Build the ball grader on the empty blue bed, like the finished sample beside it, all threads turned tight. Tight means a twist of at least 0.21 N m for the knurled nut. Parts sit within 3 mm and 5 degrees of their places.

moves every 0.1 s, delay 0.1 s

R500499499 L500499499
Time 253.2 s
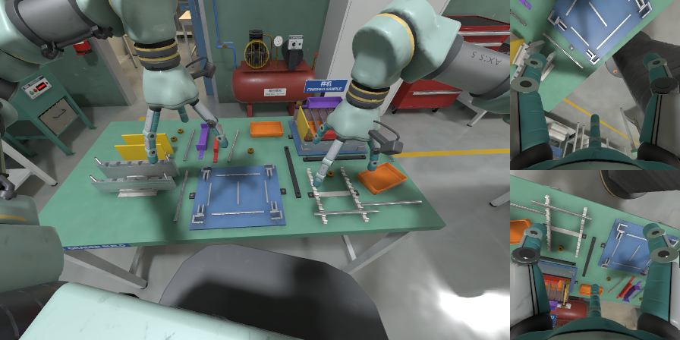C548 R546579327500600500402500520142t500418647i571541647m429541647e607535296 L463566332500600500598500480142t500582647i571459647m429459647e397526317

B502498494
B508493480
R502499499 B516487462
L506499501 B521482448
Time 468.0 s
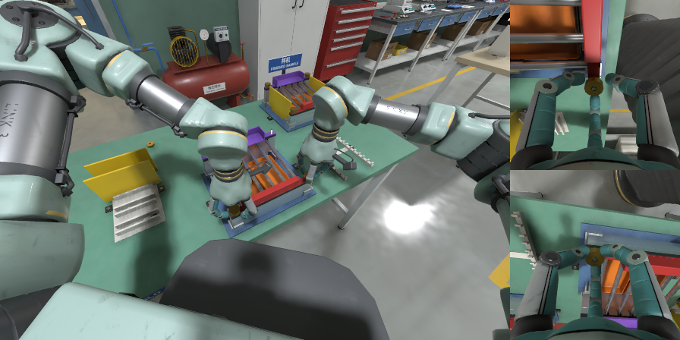C548 R541609342500600500401500489021t500482646i516507646m483512647e600551303 L486609313500600500592500460036t500526646i522487646m478487646e424523329

L500499499500465500500t500500501
hold
L500499499
hold
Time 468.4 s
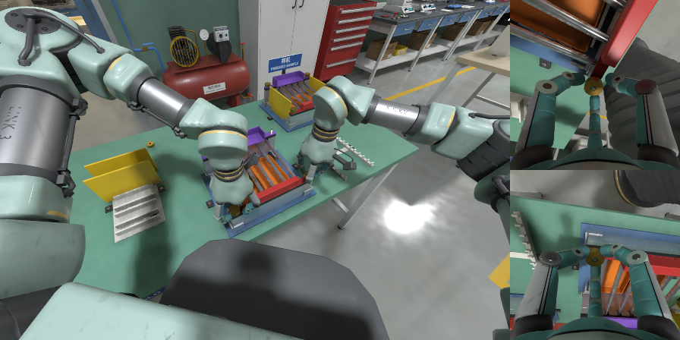C548 R541609342500600500401500489021t500482646i516507646m483511647e600551303 L487609313500600500599500489036t500526647i522487646m478487646e424524330

hold
Lt500496500i497502500m502501501
Lt500489500i491505500m509506501
L499499499t500494498i494504498m506504498
Lt500488494i484510491m516509491
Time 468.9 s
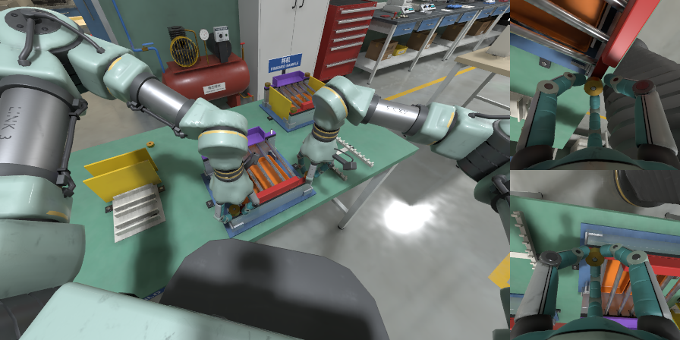C548 R541609342500600500401500489021t500482646i516507646m482511647e600551303 L487609313500600500599500490029t500522647i520488647m480488647e424524330

Lt500483489i475514483m524514483
Lt500480489i473515482m526514482
Lm526513484
hold
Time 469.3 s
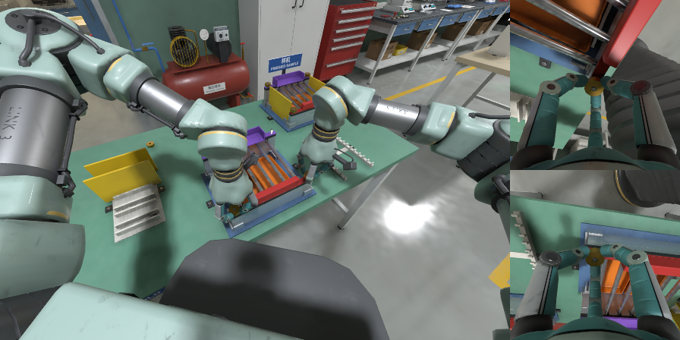C548 R541609342500600500401500489021t500483646i516508646m482511647e600551303 L486609313500600500599500490022t500517645i518490646m482492645e423524330

Rt501521489m524469477 L500497498500501500500t500482490
L500497498500510500500m526511484
L500497498500521500500
L500498499500529500500
L500497498500533500500
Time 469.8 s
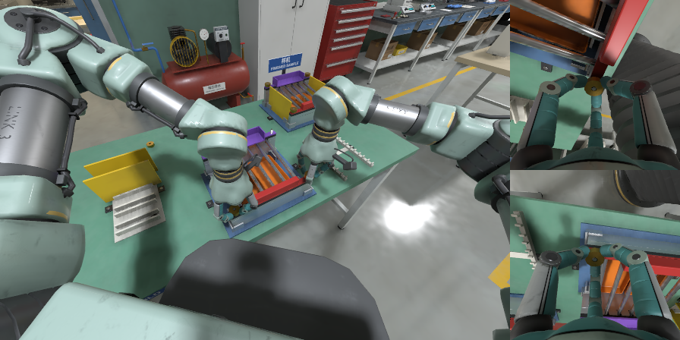C548 R541609342500600500401500489021t500482646i516508646m482511647e600551303 L486609313500600500596500473022t500517645i516488645m481493645e424523329

L500497498500535500500i476519483m528509484
L500497498500535500500i478522483m529507483
L500498498500529500500
L499498498500522500500i481525483m531505483
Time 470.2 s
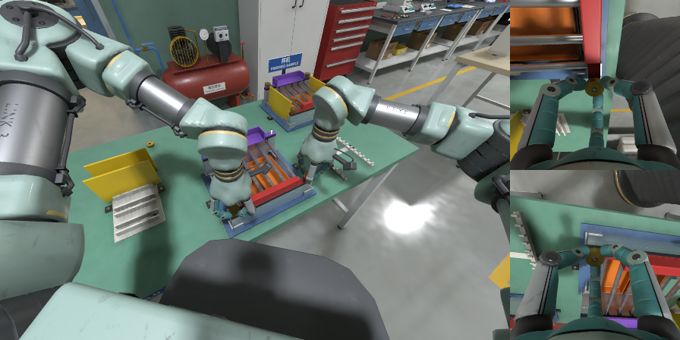C548 R541609342500600500401500489021t500483646i516508646m482511647e600551303 L486609313500600500580500439023t500518645i513485645m479495645e424522329

L499498498500516500500i482526483m532503483
L498498498500514500500
Rt501521489i468501483m524469476 L499498498500513500500m533501483
L499498499500513500500
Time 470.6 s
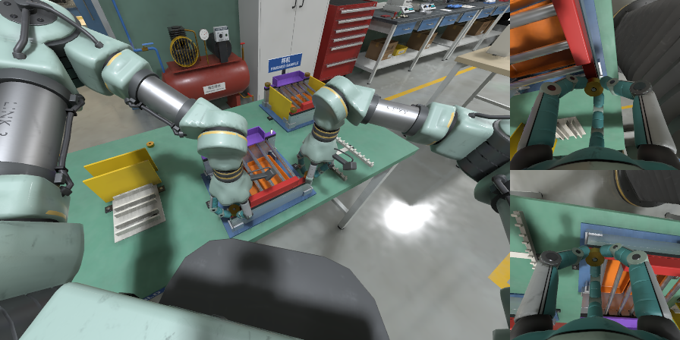C548 R541609342500600500401500489021t500483646i516508646m482511647e600551303 L486609312500600500568500427021t500517644i516488645m481497645e425521329

L500498499500512500500i479524482m531498484
L500498499500512500500
L501498499500512500500i480526482m531497485
L501498499500512500500
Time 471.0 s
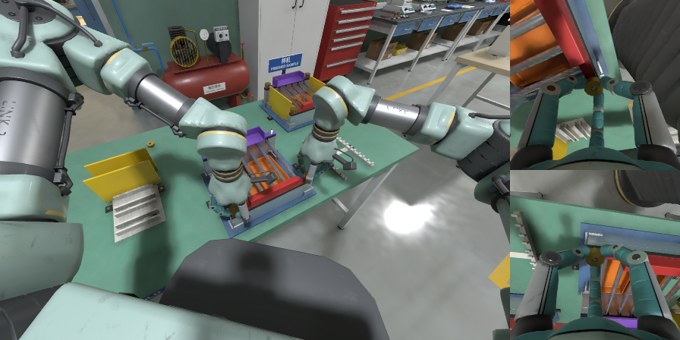C548 R541609342500600500401500489021t500483646i516508646m482511647e600551303 L486609312500600500560500420021t500517644i515487645m482497645e425520329

L501498499500513500500t499483491i481528482m531495485e503495499
R500499499500500500500 L500499499500497500500
Lt499483491i481529481m532494485
hold
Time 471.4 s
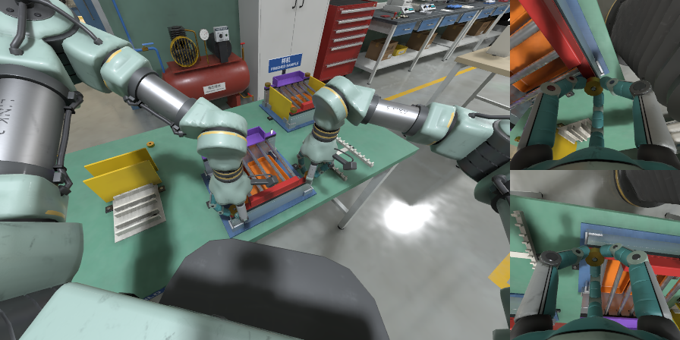C548 R541609342500600500401500488021t500482646i516508646m482511647e600551303 L486609312500600500557500418021t500517644i516487645m482496645e425520328

L500499499500499500500t499483491i481529481m531493485
hold
Rt500513494i480498491m519481487 Lt499490495i484517489m520498492
Rt500502499i496500499m503496499 Lt500498499i497503499m503501499
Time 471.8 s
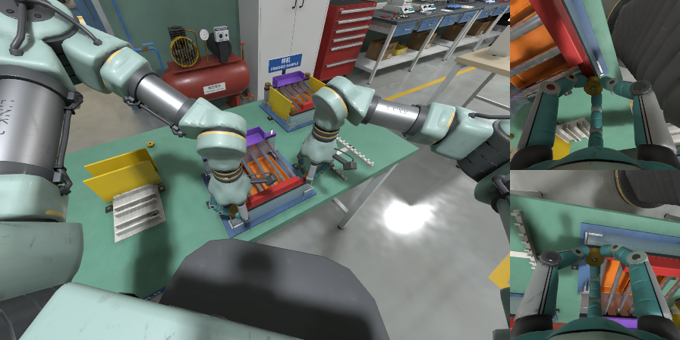C548 R541609342500600500401500488021t500482646i516507646m482511647e600551303 L486609312500600500558500419021t500517644i518488646m483494645e425520328

Rt500499500i501501500m499500500 Lt500501500i500499500m499501500
Rt500498500i501502500m497500500 Lt500502500i502499500m498499500
Rt500497500i502503500m496500500 Lt500502500i503499500m498498500
Rt500495500i503504500m496501500
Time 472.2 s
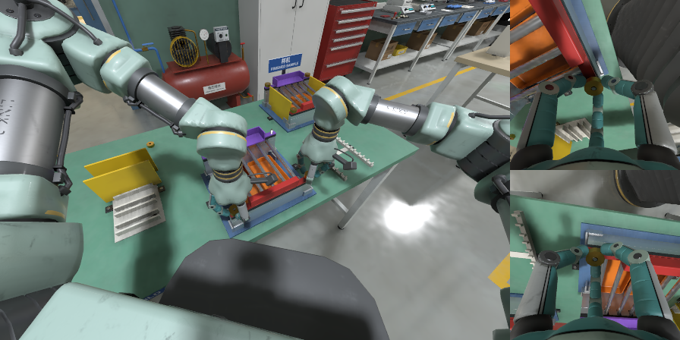C548 R541609342500600500401500489027t500480646i519508646m479512648e600551303 L486609312500600500558499418027t500520645i519486646m480494645e425520328

Rt500495500i504505500m497501499 L500499499t500501500i501500500
Ri503505500m499501499
Ri502502500
Rt500499500i500501500
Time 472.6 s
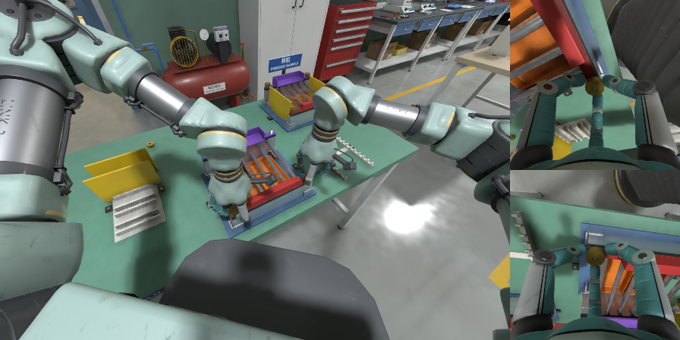C548 R541609342500600500401500489036t500475646i523513646m477513647e600551303 L486609312500600499557499418029t500521645i520486646m479493645e425520328

R500493499 L500493499t500500499
R500481499 L500478499
R500469499 L500464499
R500463499 L500457499m499499500
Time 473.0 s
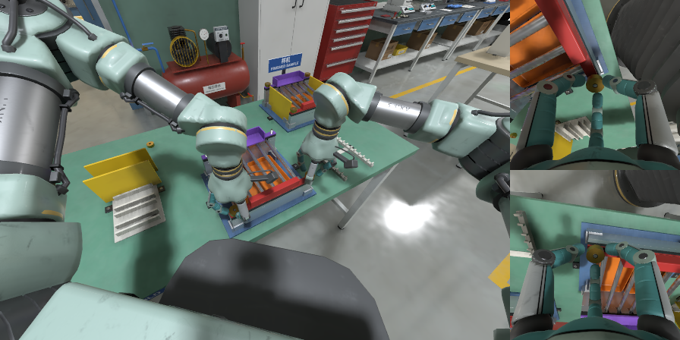C548 R541605342500600500401500489036t500474646i523513646m477513647e600548303 L486604312500600500557500418029t500521644i520486646m479493645e424516326

R500467498 L500462498t500502501i501500500m499497500
R500478498 L500475498t500504502i502501500m499495501
R500489499
Lm499497501
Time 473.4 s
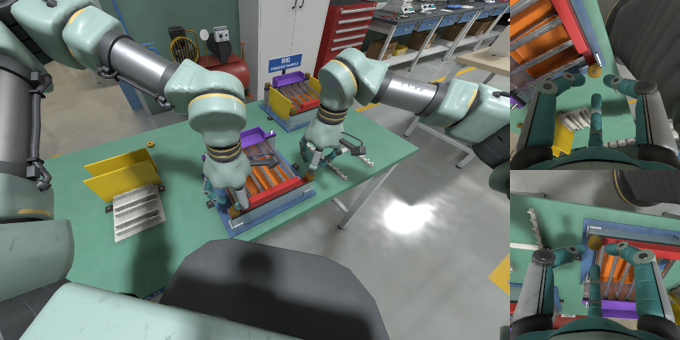C548 R542596342500600500401500490036t500474646i522513646m477513647e600543303 L486594312500600500557500418033t500524646i522487646m478489646e422511323

Lt500502501
L500499499
hold
Lm500499500 B500500495
B500500485
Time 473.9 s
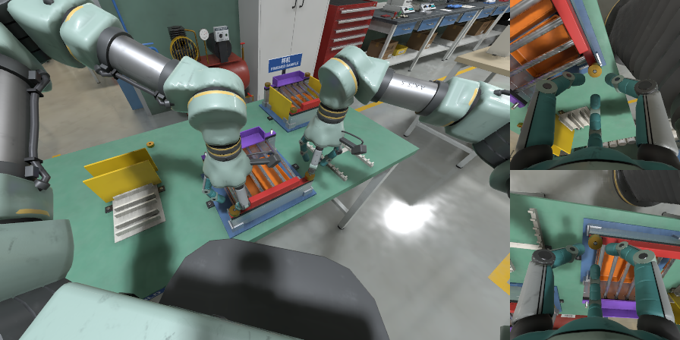C548 R541596342500600500401500489036t500474646i522513646m477513647e600543302 L486594312500600499557499418035t500526647i522487646m478488646e422510323

B500500473
B500500461
B501500449
B501500440
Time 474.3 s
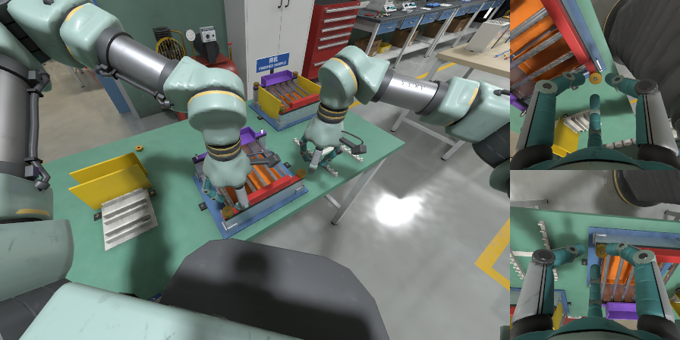C548 R541596342500600500401500489036t500474646i522513646m477513647e601543301 L486594312500600499557499418035t500526647i522487646m478487646e424510325

B501499432
B500499427
B501499423
B501500421
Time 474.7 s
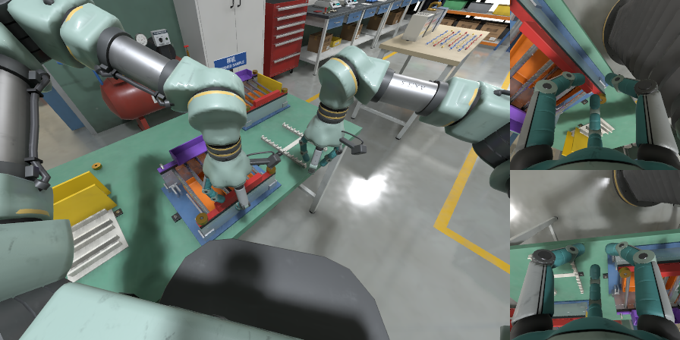C548 R541596342500600500401500489036t500474646i522513646m477513647e602543300 L486594312500600499557499418035t500526647i522487646m478487646e424510325

B501500422
B500500425
B500499430
B500499436
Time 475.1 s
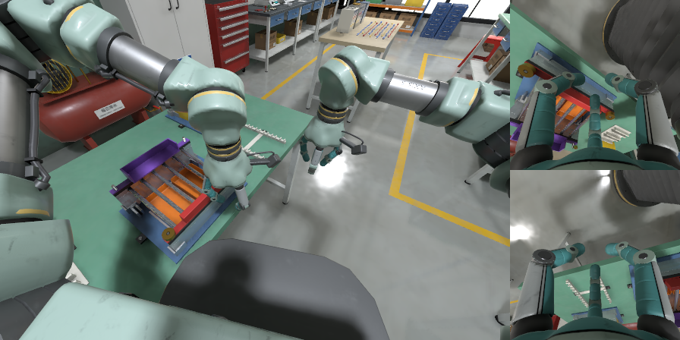C548 R541596342500600500401500489036t500474646i522513646m477513647e601543300 L486594312500600499557499418035t500526647i522487646m478487646e424510325

B501500445
B501500455
B500500467
B500500479
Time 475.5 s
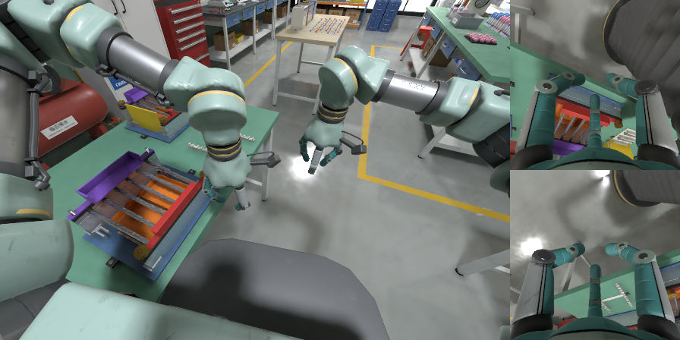C548 R541596342500600500401500489036t500474646i522513646m477513647e600543302 L486594312500600499557500418035t500526647i522487646m478487646e422510324

B500500491
hold
hold
hold
